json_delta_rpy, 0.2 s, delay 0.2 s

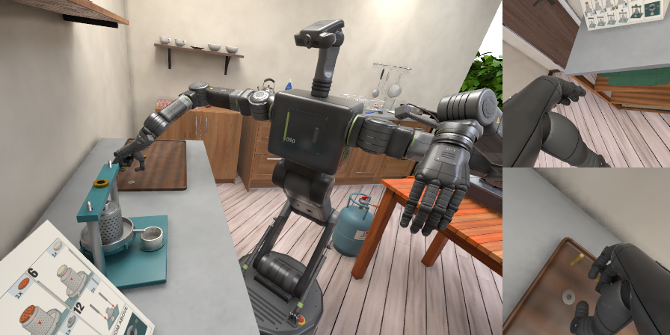R 432 -533 52, 0 1 -100, 79 -61 0, 20, tips 17 23 107, 17 72 107, 6 44 74, -10 40 66, -21 39 60. L 342 365 295, 0 0 -100, -100 1 0, 96, tips 15 12 123, 21 -106 124, 4 -106 125, -13 -107 122, -28 -104 102. Base. Camera 876 318 535, -76 -49 -42, -59 80 13

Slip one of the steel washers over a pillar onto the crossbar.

{"right": {"position": {"x": -0.2, "y": 0.0, "z": -2.2}, "grip": 0.22}}
